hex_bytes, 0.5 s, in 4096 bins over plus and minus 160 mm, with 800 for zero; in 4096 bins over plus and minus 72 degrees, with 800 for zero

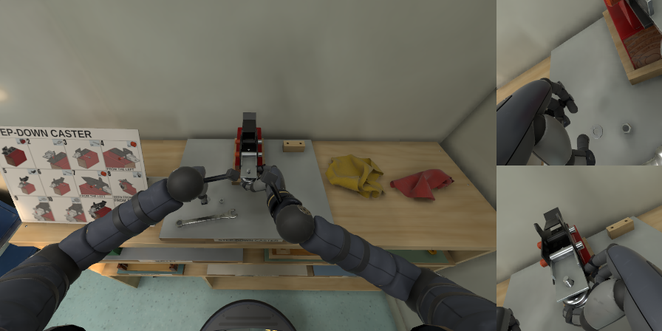R 4 466 349, -71 53 46, 55 1 83, 25, tips 15 19 124, 15 72 125, 6 45 63, -10 42 56, -22 42 51. L -139 538 344, 0 100 0, 25 0 -97, 20, tips 17 -23 107, 17 -71 108, 7 -44 74, -10 -40 66, -22 -39 60. Base. Head 0 50. Camera 607, 0 77 64, 100 0 0

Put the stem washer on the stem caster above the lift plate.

800800800800800800E6E8008008008008008008008008008008008008008008007FB8068F47FD7FF8FEC93800800800800800800800800800800800800800800800800800800800800
